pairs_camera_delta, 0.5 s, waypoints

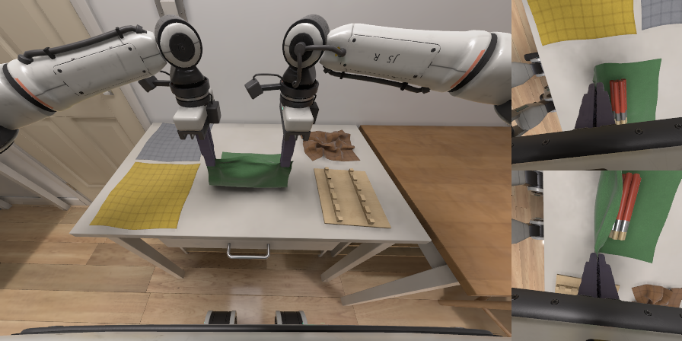R 79 -26 457, 0 67 74, 2 -74 67, 2. L -121 -28 459, 0 67 74, 2 -74 67, 2. Base. Head 0 48. Camera 1260, 0 -67 -74

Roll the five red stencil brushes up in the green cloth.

R: position x=+0 y=+46 z=-4 rotation rx=-0.5 ry=-0.4 rz=+0.3 grip=-1 | L: position x=+0 y=+46 z=-5 rotation rx=-0.2 ry=+0.0 rz=+0.0 grip=-2 | base forward=+0 left=+0 turn_left=+0.0
